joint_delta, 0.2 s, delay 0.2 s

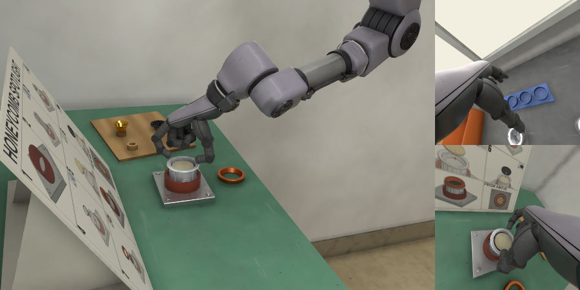R joints -27 9 105 -26 -56 70, 307 -384 62, 7 4 -100, 61 -79 1, 30, tips 16 16 108, 24 77 109, 5 44 74, -11 40 66, -27 38 59. L joints 24 24 90 24 -76 0, 593 425 256, 0 0 -100, -100 0 0, 96, tips 15 12 123, 26 -105 124, 5 -106 125, -16 -106 122, -40 -102 103. Torso joints 588. Base. Camera 656 225 437, -52 -74 -43, -83 55 6

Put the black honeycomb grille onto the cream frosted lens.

R492507550516461482501t500500500i500499500m500500500r500500500l500500500 B500500500
